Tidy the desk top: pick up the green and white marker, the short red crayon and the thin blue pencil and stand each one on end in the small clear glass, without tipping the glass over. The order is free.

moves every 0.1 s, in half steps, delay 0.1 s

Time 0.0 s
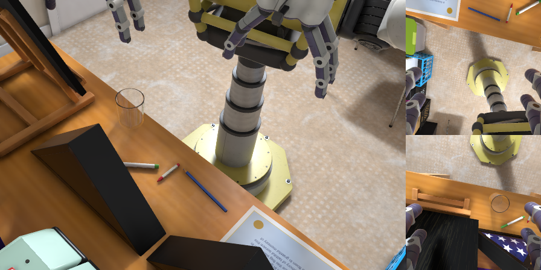C549 R445666492500600500587500450202t529383735i529616735m471616735r471384735e388596594 L558665452500600500413500550202t529617735i529383735m471383735r471617735e671603427

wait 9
R498500501 Lt500499500i500501500m500501500r500499500
R494494510 L500494500500492500500t500488500i500512500m500512500r500488500
R488488520 L500490500500484500500
R480480532 L496488500500478500500t500490500i500511500m500511500r500489500
R475476539 L490492498500474500500t500494500i500511500m500511500r500489500
R468470547e484520544 L486496494500468500500t500495500i500511500m500511500r500489500
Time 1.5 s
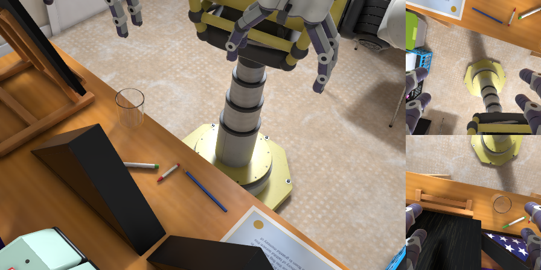C549 R442663497500600499587500450202t529383735i529616735m471616735r471384735e386598601 L557663452500600500408500538181t529604735i529397735m471397735r471603735e671601428

R465468551e485518546 L483500493500464500500t500494500i500511500m500511500r500489500
R464466554e501502555 L479506493500458500500t500493500i500511500m500511500r500489500
R466466553e510494560 L476512492500454500500t500492500i500511500m500511500r500489500
R470470547e515490553 L473520491498454501500t500492500i500511500m500511500r500489500
R472476539e519486546 L470524488498452501500t500492500i500511500m500511500r500489500
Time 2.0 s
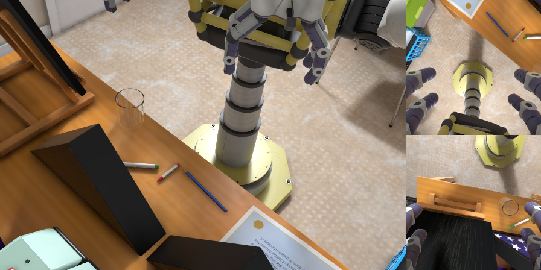C549 R433654511501600498587498450202t529383735i529616735m471616735r471384735e385600617 L552665450501600501400501501152t529592735i529415735m471415735r471585735e667596432

R480482530e521484537 L467528488498450501500t500491500i500511500m500511500r500489500
R486486521e516486523 L468530489498452501500t500491500i500511500m500511500r500488500e479478515
R492494511e512490510 L467534488498452501500t500491500i500511500m500511500r500488500e479478515
R497498504 L465534488499452503500t500491500i500512500m500512500r500488500e478480513
L465538488497450504500t500490500i500512500m500512500r500488500e475484513
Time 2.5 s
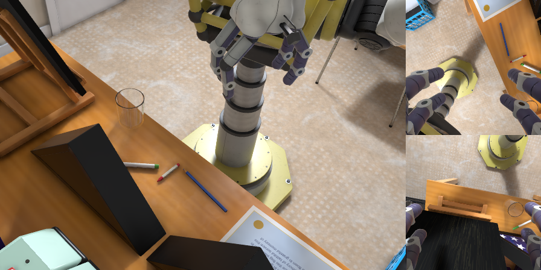C549 R429651517501600499587499450202t529383735i529616735m471616735r471384735e387599623 L543673447502600501410502456121t529578735i529432735m471432735r471568735e659590436

L465540488497452504500t500490500i500512500m500512500r500488500e473484513
L465542488499452503500t500490500i500512500m500512500r500488500e471486513
L464542487499450503500t500489499i500512496m500512496r500488495
L463546485497450504500t500488500i500512489m500512489r500488488
L462548488497452504500t500488500i500511484m500511484r500488482
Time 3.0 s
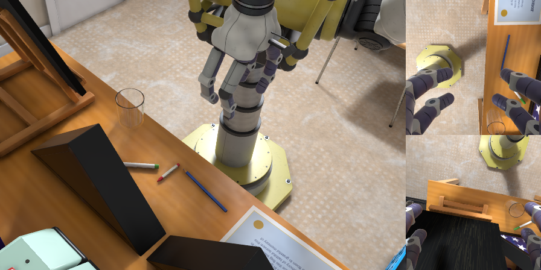C549 R429651517500600500587500450202t529383735i529616735m471616735r471384735e388598623 L534684444501600501441502419085t529562734i529451733m471451733r471549732e649586439

L462550488497452504500t500488498i500512480m500512480r500488481
L462552488499450503500t500488489i500511486m500511486r500489487e456486515
L462556488499450503500t500489484i500510493m500510493r500490494
L462556488497450504500t500489481i500509498m500509498r500490498
L462558488497452504500t500489486i500505500m500505500r500495500
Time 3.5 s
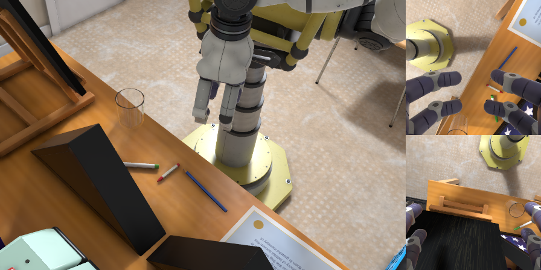C549 R429651517500600500587500450202t529383735i529616735m471616735r471384735e388598623 L524698441501600501484501401047t529542721i529469711m471469711r471530710e635583442

L462560488499452503500t500491492i500505500m500505500r500495500
L462566488499452503500t500493497i500505500m500505500r500496500
L464568487497454504500t500493499
L465568488497456504500r500498500
L468566489497462504500t500495500e451512500
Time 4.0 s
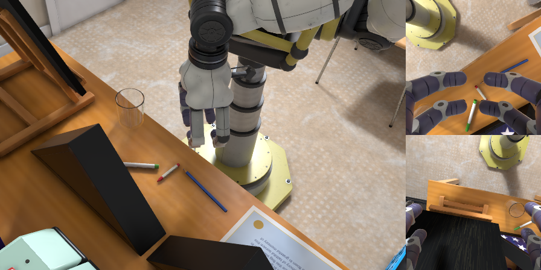C549 R429651517500600500587500450202t529383735i529616735m471616735r471384735e388598623 L514715437501600501529501404025t529528710i529477711m471477710r471523710e619584444

L476562492497472504500t500496500e466524481
L481558494499480503500t500499499i500503499m500503499r500497499e472524480
L487548496499488503500t500498500i500501500m500500501r500500501e479516488
L490538498499494503500i500499500m500499500e481512494
L496528500r500501501e489508496
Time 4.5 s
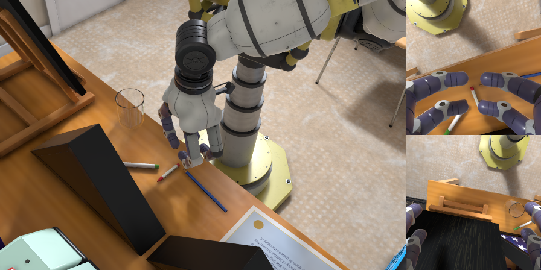C549 R429651517500600500587500450202t529383735i529616735m471616735r471384735e388598623 L508730435501600501549500413019t529523710i529479710m471478711r471522710e611589441

L497520499i500499500m500499500e495504498
L500510500498500501500e499502498
hold
hold
hold
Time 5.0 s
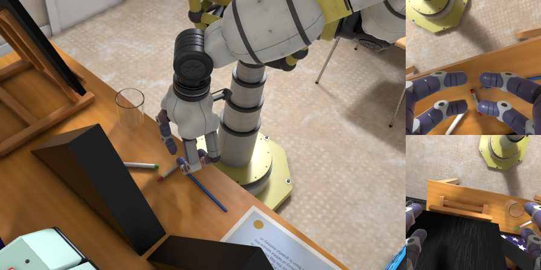C549 R429651517500600500587500450202t529383735i529616735m471616735r471384735e388598623 L508733435500600500549500413020t529522710i529477710m471477711r471522711e610590441

L499512503
L499524503
L501534502
L500534500
L500534500
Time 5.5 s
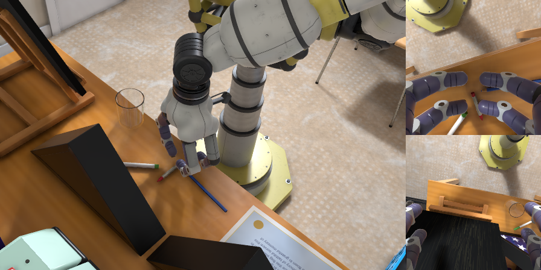C549 R429651517500600500587500450202t529383735i529616735m471616735r471384735e388598623 L508738435501600500549500413020t529522710i529477710m471477711r471522711e607592439

L498532501
L500524500
L500516500
hold
Li500500501m500500501r500501501
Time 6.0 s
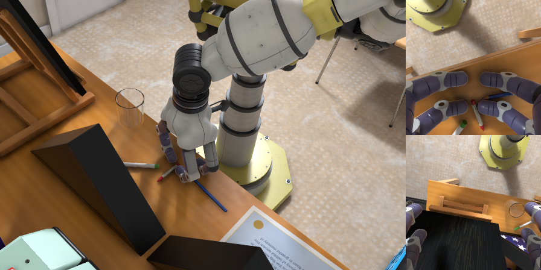C549 R429651517500600500587500450202t529383735i529616735m471616735r471384735e388598623 L508743435500600500549500413019t529522710i529478710m471477710r471522710e605593439

hold
Lt500501501r500502501
hold
L502504499
L502498499t500496501i500504501m500504501r500496501
L502496499
Lt500495500i500505500m500505500r500495500
Lt500496500i500505500m500505500r500495500
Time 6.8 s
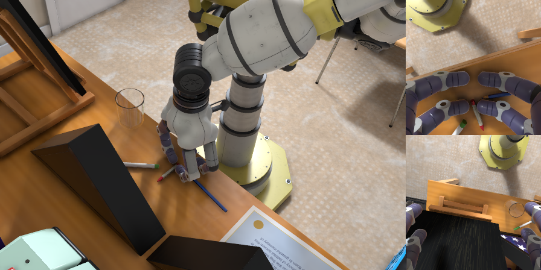C549 R429651517500600500587500450202t529383735i529616735m471616735r471384735e388598623 L508743435500600500549500413011t529518711i529482711m471481711r471518711e606593439

L500500500t500496500i500505500m500505500r500495500
Lt500496500i500505500m500505500r500495500
Lt500496500i500505500m500501500r500499500
Lt500496500i500505500
Lt500496500r500500499
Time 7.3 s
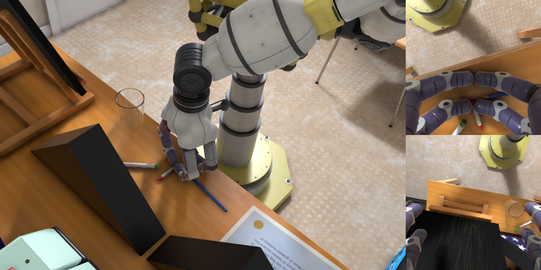C549 R429651517500600500587500450202t529383735i529616735m471616735r471384735e388598623 L508743435500600500549500413000t529512711i529489711m471485711r471515711e606593439

Lt500500499i500502498m500503498r500496498
L500500500t500500498m500504498
L500492500t500499498i500503497m500505498r500495498
L500484500i500503499r500496499
L500474500
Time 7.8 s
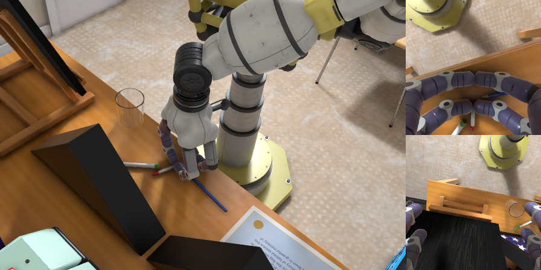C549 R429651517500600500587500450202t529383735i529616735m471616735r471384735e388598623 L508741435500600500549500413000t529512710i529490710m471486711r471513711e607592439

L500468500
L500462500
L500464500
L499478498
L500492500
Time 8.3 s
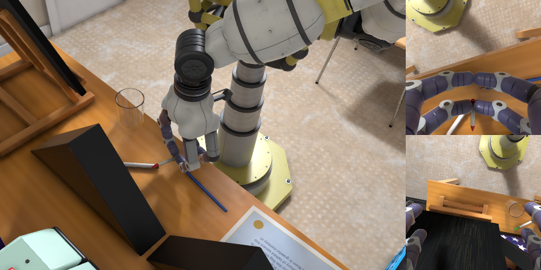C549 R429651517500600500587500450202t529383735i529616735m471616735r471384735e388598623 L508733435500600500549500413000t529512710i529490710m471486711r471513711e610590441

L500502500
hold
hold
L497482504501498502500
L494464505504494503500
L484440513512480510500i500502499
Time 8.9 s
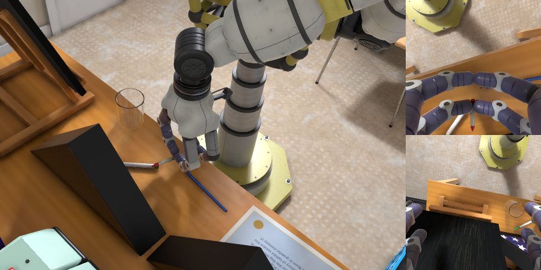C549 R429651517500600500587500450202t529383735i529616735m471616735r471384735e388598623 L508731436499600501550501414000t529512710i529490710m471486711r471513711e612589441

L475430522522462518500t500499499
L463426532533450521500
L452424542543442523500
L444430548551438521500
L443440551554440518500
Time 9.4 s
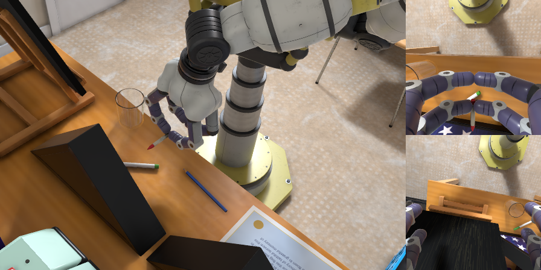C549 R429651517500600500587500450202t529383735i529616735m471616735r471384735e388598623 L498712445479596521578529444000t529512710i529490710m471486711r471513711e626589437

L443448551556444514500
L439450553562446511500
L440456550565448510500
L442462549567452509500
L444468548570456505500
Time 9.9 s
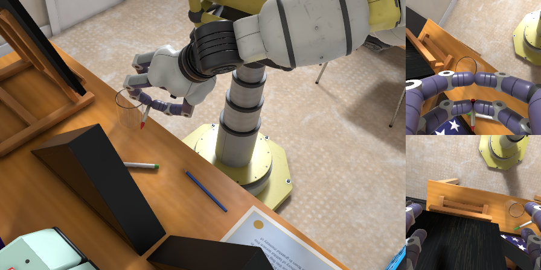C549 R429651517500600500587500450202t529383735i529616735m471616735r471384735e388598623 L481698460454575548587548509000t529512710i529490710m471486711r471513711e632599426

L446472548572460502500
L447478547574466501500
L451484545575470498500e498602434
L462492535571476498500e494604440
L472498525560482499500e497594450
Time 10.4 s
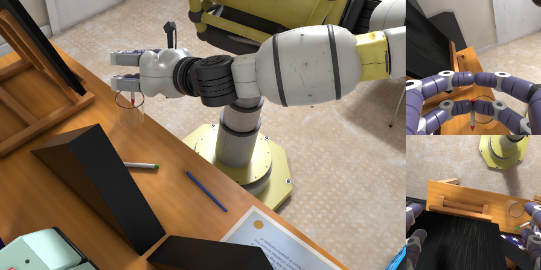C549 R429651516500600500587500450202t529383735i529616735m471616735r471384735e388598623 L466690473437540566577521561000t529512710i529490710m471486711r471513711e631619413

L484506513545488500500e498580461
L492508506531494500500e501562470
L497506504517498503500e502540481
hold
R500500500
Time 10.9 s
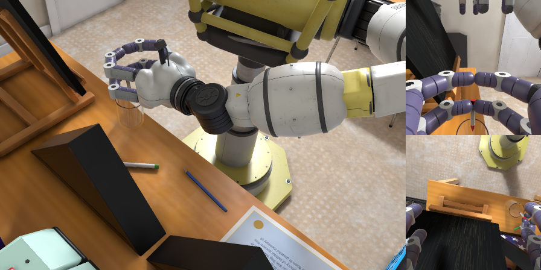C549 R429651517500600500587500450202t529383735i529616735m471616735r471384735e388598623 L463690476432521570572500569000t529512710i529490710m471486711r471513711e630631407

Li500501499
hold
L497510499
L496522500
L496536500i500502499
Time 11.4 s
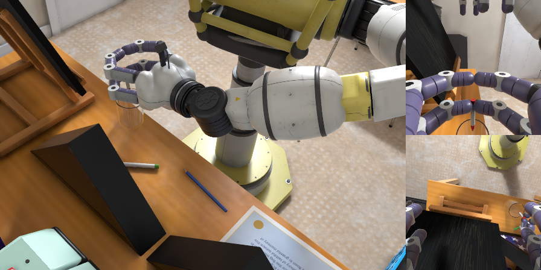C549 R429651517500600500587500450202t529383735i529616735m471616735r471384735e388598623 L463692476432521571572500569000t529512710i529490710m471486711r471513711e629632406

L497544499
L499554498
L500556500
L500550500
L500542500
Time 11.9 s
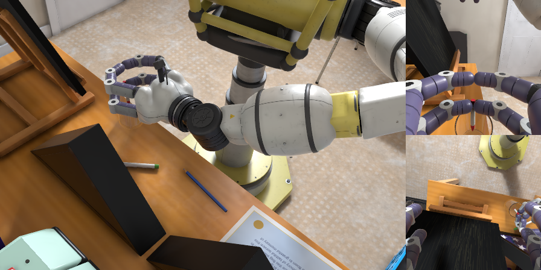C549 R429651517500600500587500450202t529383735i529616735m471616735r471384735e388598623 L462705476432520571572500569000t529512710i529490710m471486711r471513711e627642403

L500530500
L500522500
Lt500501500i500499500m500502499r500499499
Lt500505500i500494500m500497499r500503499
Lt500507501i500491501m500494500r500506500
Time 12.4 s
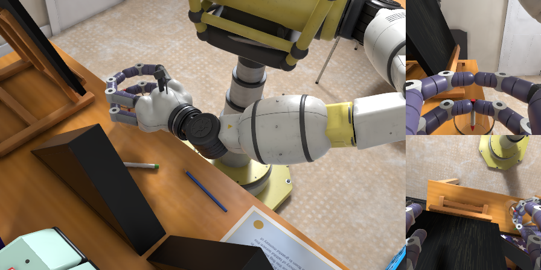C549 R429651517500600500587500450202t529383735i529616735m471616735r471384735e388598623 L462710476432520571572500569000t529514710i529488710m471486710r471514711e626645402

Lr500507500
Li500495500r500504500
Lt500501500
hold
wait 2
L501490497487502502500t500502500i500498500m500498500r500502500
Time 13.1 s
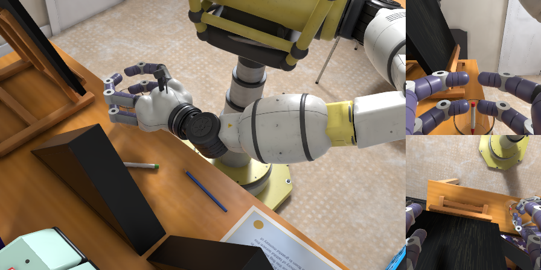C549 R429651517500600500587500450202t529383735i529616735m471616735r471384735e388598623 L462709476432521571572500569014t529520711i529480710m471480711r471519710e626645402

L504480494474506506500
L507470487456512511500
L514472479442516514500
L518474469432524516500
L522480464427530515500
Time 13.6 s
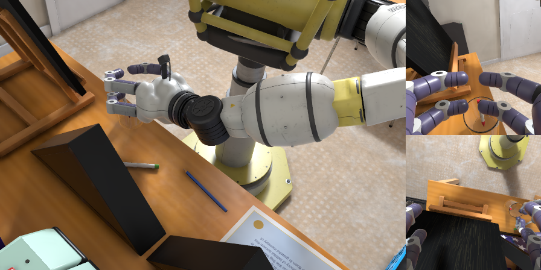C549 R429651517500600500587500450202t529383735i529616735m471616735r471384735e388598623 L465705473435538566576530557018t529521711i529478710m471479711r471521710e627624411

L523488457424538514500
L527496455425542511500
L528502453428546507500
L527506451428550505500
L528510453434554502500
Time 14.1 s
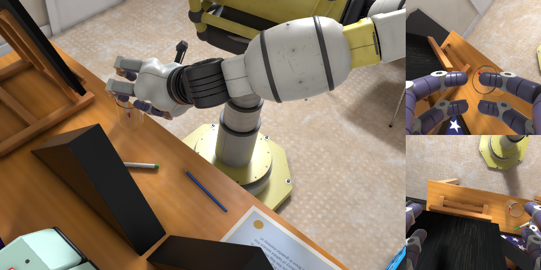C549 R429651517500600500587500450202t529383735i529616735m471616735r471384735e388598623 L472704460450569552579561495018t529521711i529478710m471478711r471521710e623602425

L528516450435558499500
L530522449437560496500
L528524448440564492500
L528530450447564489500
L528538450450568485500
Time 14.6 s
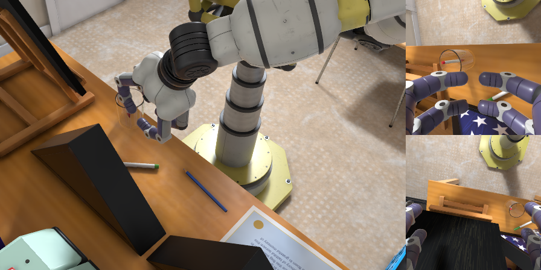C549 R429651517500600500587500450202t529383735i529616735m471616735r471384735e388598623 L481710446472592529555540427018t529521711i529478710m471478711r471521710e614594435

L528546450453570481500
L528554453458568479500
L526564458467558479500
L520570465475544481500
L513560478486524489500
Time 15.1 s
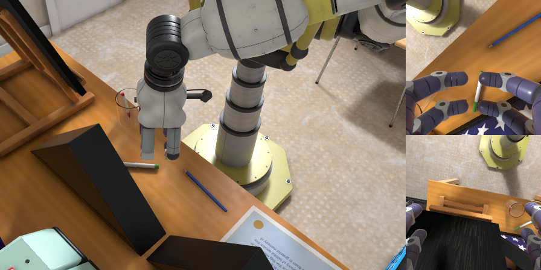C549 R429651517500600500587500450202t529383735i529616735m471616735r471384735e388598623 L489724432496600505505505400018t529521711i529478710m471478711r471521710e600597438

L506548490
L504526496
hold
hold
hold
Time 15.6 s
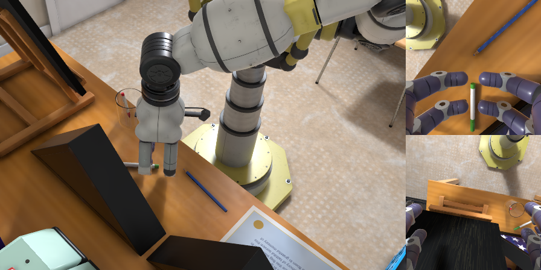C549 R429651517500600500587500450202t529383735i529616735m471616735r471384735e388598623 L491732430500600501498501400018t529522711i529478710m471478711r471521710e598598437

L494514501
L488528504
L490540503
L496540500e481508503
L498532501498500501500e486506503
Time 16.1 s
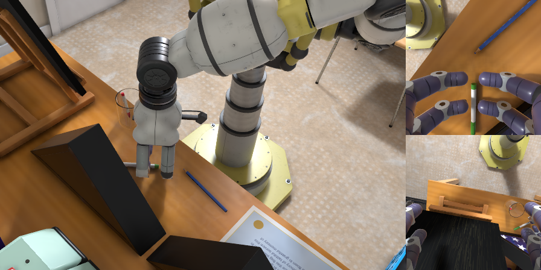C549 R429651517500600500587500450202t529383735i529616735m471616735r471384735e388598623 L489738430500600501498501400018t529522711i529478710m471478711r471521710e593601437

L500522500e494504501
hold
hold
hold
Lt500494500i500505500m500506500r500495500
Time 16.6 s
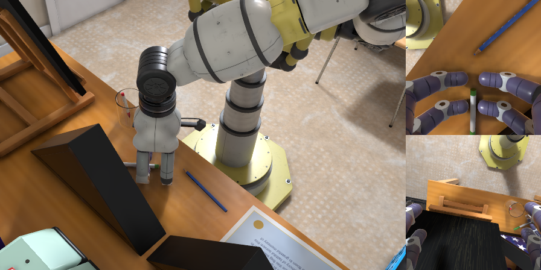C549 R429651517500600500587500450202t529383735i529616735m471616735r471384735e388598623 L489742430500600500498500400018t529522711i529478710m471478711r471521710e593602437

hold
Lt500495500i500505500r500495500
Lt500496500i500505500m500506500r500495500
Li500505500m500506500r500495500
Lt500496500i500505500m500501499r500500499
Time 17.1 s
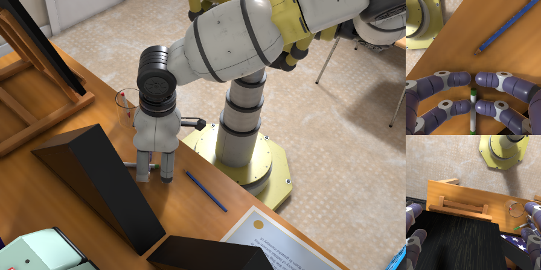C549 R429651517500600500587500450202t529383735i529616735m471616735r471384735e388598623 L489742430500600500498500400004t529514711i529485711m471485711r471516711e593602437

Lt500496500i500505500m500500499r500500499
Lt500501500i500501500m500503499r500498499
Lt500500498i500502498m500506497r500495498
Lt500500498i500501498m500505498
Lt500498498i500503498m500506497r500493497
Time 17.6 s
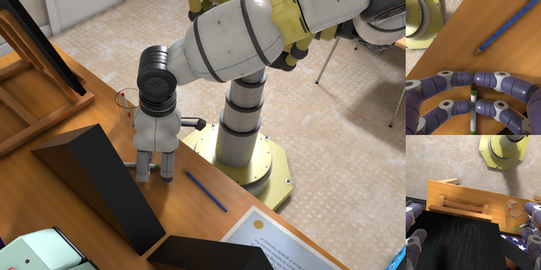C549 R429651517500600500587500450202t529383735i529616735m471616735r471384735e388598623 L489742430500600500498500400000t529512710i529489710m471486711r471516711e593602437

L500494500
L500484500t500500501i500501500m500504498r500495498
L498474501t500500501
L500466500t500499500
L500464500t500499499i500501499m500506497r500494497
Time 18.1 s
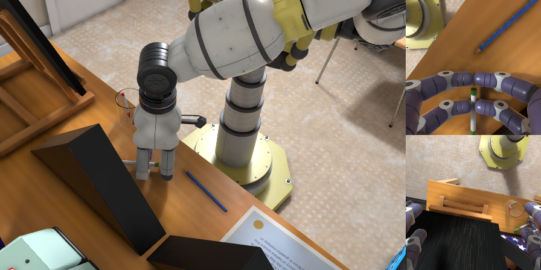C549 R429651517500600500587500450202t529383735i529616735m471616735r471384735e388598623 L489738431500600500498500400000t529513710i529489710m471486711r471516711e594600438

L500464500t500498499i500502499
L500476500t500500499i500500499m500505498r500495498
hold
hold
Lt500499499i500502499r500494497
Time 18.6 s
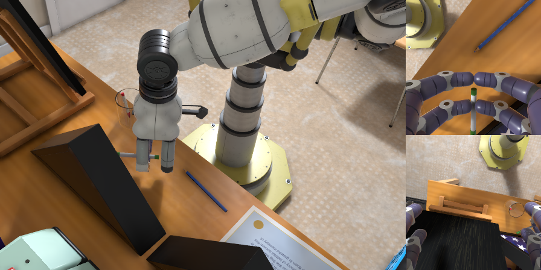C549 R429651517500600500587500450202t529383735i529616735m471616735r471384735e388598623 L489732430500600500498500400000t529512709i529489709m471486711r471516711e596598439

Lm500506497
L500496500
L498480501t500500501i500500501m500505498r500496498
L496460504i500500501
L489434514i500501500
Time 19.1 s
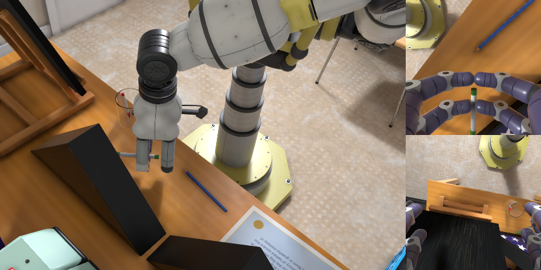C549 R429651516500600500587500450202t529383735i529616735m471616735r471384735e388598623 L489730431500600500498500400000t529513710i529489710m471486712r471516711e597597439

L484414526t500498499i500503499m500506497r500494497
L471400541
L463398555502496499500
L458404564510480506500t500500499i500500499m500504498r500495498e495470538
L460418563520460512500e513474522
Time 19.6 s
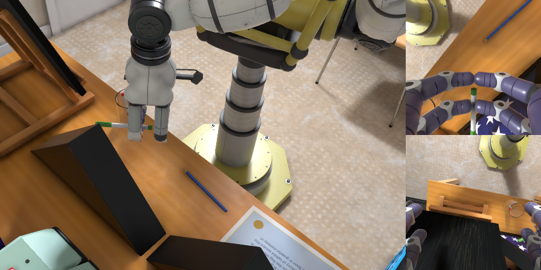C549 R429651517500600500587500450202t529383735i529616735m471616735r471384735e388598623 L482706440499600501501501400000t529512710i529490710m471486712r471516712e597589448

L464434554531442518500e533484499
L468448547539432520500t500499500
L475462539545430518500t500498500i500502499m500506497r500494497
L478464536550430515500
L479468533555432512500t500499500i500501500m500504497r500496497
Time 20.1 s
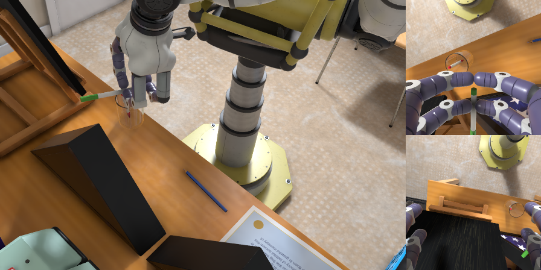C549 R429651517500600500587500450202t529383735i529616735m471616735r471384735e388598623 L473691455478595523551531420000t529512710i529489709m471486712r471516712e607585447

L480474530558434509500t500501500
L480480528560438503500
L482482527564442502500i500501500
L484484526566446498500t500498499i500502499m500506497r500494497
L486486525569450494500
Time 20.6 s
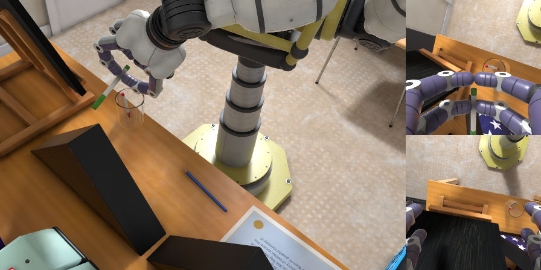C549 R429651517500600500587500450202t529383735i529616735m471616735r471384735e388598623 L466683464454575547580558485000t529513710i529489710m471486711r471516711e619591436

L484490526572452493500
L485494523575456489500t500499500i500500499m500504498r500495498
L487496518577462488500t500500499
L488500517576468486500t500500499
L491506513572474486500t500500499i500501500
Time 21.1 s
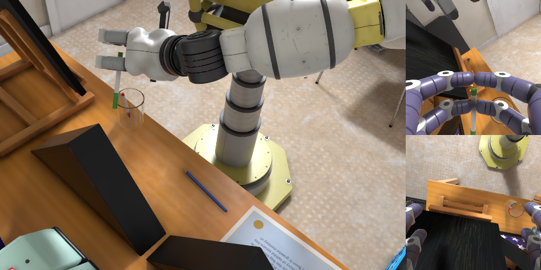C549 R429651517500600500587500450202t529383735i529616735m471616735r471384735e388598623 L462679471438545564578536551000t529512709i529489709m471486711r471516711e627608420

L494506510563480488500t500499500i500503499m500506497r500494497e513588442
L498508505549488491500
L499508503533494495500i500502499
L501506502517498498500i500500501m500504498r500495498
hold
